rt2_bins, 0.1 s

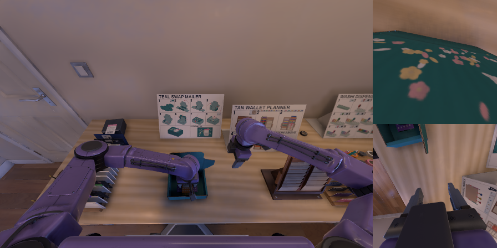R 400 -220 173, 0 0 -100, 100 3 0, 65. L 328 -5 36, 0 0 -100, 4 -100 0, 63. Base. Head 0 48. Camera 129 0 714, 67 0 -74, 0 -100 0

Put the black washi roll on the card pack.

0 128 128 128 128 128 128 78 128 128 133 128 128 128 65 128 128 128 128 128
